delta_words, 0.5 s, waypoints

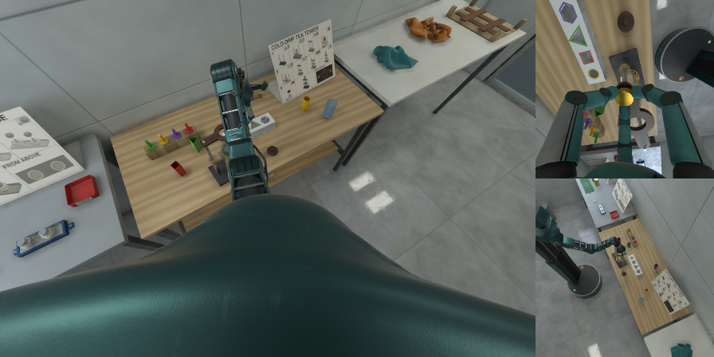R -98 590 538, -1 100 -1, -21 -1 -98, 22, tips 0 -19 151, 17 10 152, -17 10 152. Base. Camera 883, 0 90 43, 100 0 0

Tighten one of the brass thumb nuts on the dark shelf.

R up 1 cw 62 close 15t500507497i489494494m511493494 B500500500
